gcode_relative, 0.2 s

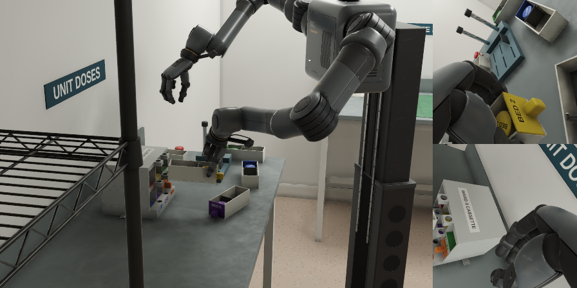R 522 -272 311, 0 -1 -100, 94 34 0, 16, tips 17 30 123, 25 63 124, 6 63 124, -13 41 66. L 446 -62 134, 34 -9 -94, 25 97 0, 52, tips 17 -10 124, 26 -79 124, 6 -79 125, -14 -43 56. Base. Camera 764 1594 771, -19 -93 -31, -98 20 0

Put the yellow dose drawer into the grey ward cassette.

T1 G91 G1 X0.0 Y0.0 Z0.0 A0.0 B0.0 C0.0 S16.3
T2 G91 G1 X2.2 Y-1.4 Z-3.3 A-0.6 B-1.2 C-0.1 S37.5
